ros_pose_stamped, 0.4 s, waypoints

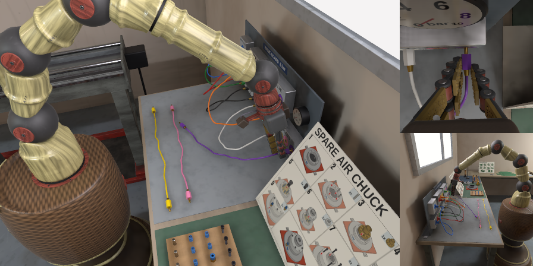R 676 -302 857, 24 -7 -97, -19 -98 3, 13. Base. Camera 255 -801 1506, 24 71 -66, 91 -40 -9
pose: {position: {x: 0.6757, y: -0.3022, z: 0.8569}, orientation: {x: 0.987, y: -0.094, z: 0.126, w: 0.025}}
gripper: {position: 0.0128}
base: {forward: 0.0000, left: 0.0000, turn_left: 0.000}

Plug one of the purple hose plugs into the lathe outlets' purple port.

pose: {position: {x: 0.6867, y: -0.3047, z: 0.8614}, orientation: {x: 0.987, y: -0.087, z: 0.128, w: 0.046}}
gripper: {position: 0.0000}
